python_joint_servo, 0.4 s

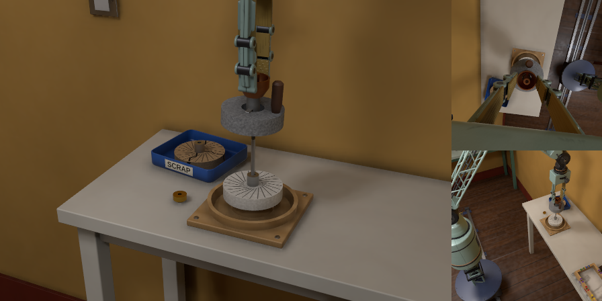R joints 9 33 97 0 49 -99, 800 -124 298, 0 0 -100, -100 0 0, 55. Torso joints 222. Camera -193 -515 661, 82 37 -44, 41 -91 -1
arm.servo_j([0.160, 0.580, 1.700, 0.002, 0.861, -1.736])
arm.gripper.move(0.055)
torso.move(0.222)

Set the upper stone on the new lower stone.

arm.servo_j([0.160, 0.608, 1.727, 0.001, 0.807, -1.735])
arm.gripper.move(0.038)
